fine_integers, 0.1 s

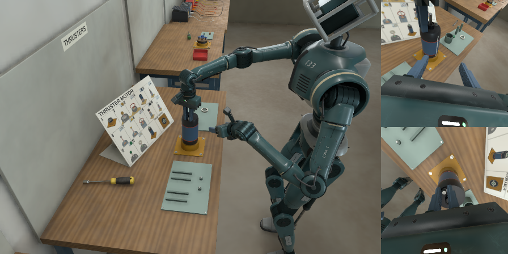R 591 1 204, -1 0 -100, 91 -42 -1, 15. L 446 77 215, 44 -75 -50, -87 -50 -1, 75. Base. Camera 489 1115 990, 7 -80 -60, -100 -8 0
59077,83,20354,-26441,-16874,111,1501,44556,7706,21504,20400,-11805,11875,7535,0,0,0

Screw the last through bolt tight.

58836,126,20352,-21975,-22391,-33,2387,44504,7688,21540,20399,-11811,11881,7535,5,-9,-1
